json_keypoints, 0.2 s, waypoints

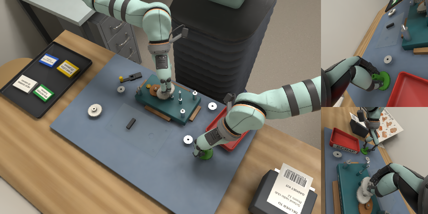R 390 8 924, 0 0 -100, 83 56 0, 8, tips 13 29 104, 17 50 105, 4 49 105. L 491 201 865, 0 0 -100, -83 56 0, 14, tips 13 -24 105, 18 -51 106, 4 -51 105. Base. Camera 734 285 1558, -37 -34 -86, -55 83 -10
{"right": {"points": [389.4, 8.2, 1044.2, 378.1, 0.1, 924.2, 401.3, 15.9, 924.2], "thumb": [12.7, 29.2, 103.8], "index": [17.1, 50.4, 104.8], "middle": [3.8, 49.5, 104.8]}, "left": {"points": [491.5, 200.4, 984.6, 477.2, 210.5, 864.6, 505.7, 191.1, 864.5], "thumb": [13.2, -23.9, 104.6], "index": [18.1, -51.4, 106.1], "middle": [3.7, -50.5, 104.5]}, "base": [0.0, 0.0, 0.000]}

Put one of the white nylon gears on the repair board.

{"right": {"points": [381.4, -32.9, 1043.8, 373.2, -38.7, 923.8, 389.7, -27.5, 923.8], "thumb": [13.7, 39.2, 100.8], "index": [17.0, 43.2, 102.7], "middle": [4.1, 46.9, 103.4]}, "left": {"points": [491.1, 199.4, 991.8, 473.1, 212.3, 871.9, 509.1, 187.8, 871.8], "thumb": [13.2, -18.9, 104.6], "index": [18.1, -59.4, 105.1], "middle": [3.7, -57.5, 104.5]}, "base": [-0.1, 0.1, 0.001]}
